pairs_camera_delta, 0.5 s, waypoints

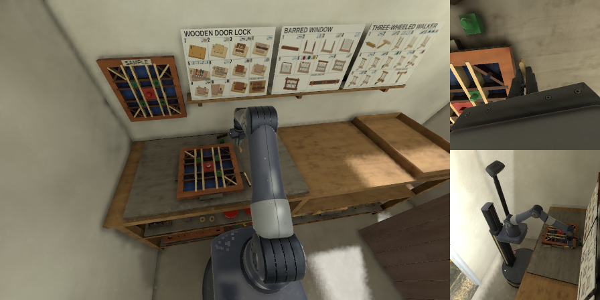R 82 -42 961, -2 65 76, 94 -24 23, 7. Base. Head -8 48. Camera 769, 0 -67 -74

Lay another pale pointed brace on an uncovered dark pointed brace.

position x=-64 y=-2 z=-20 rotation rx=+5.1 ry=+26.6 rz=+38.0 grip=-7 | base forward=+0 left=-1 turn_left=+0.0
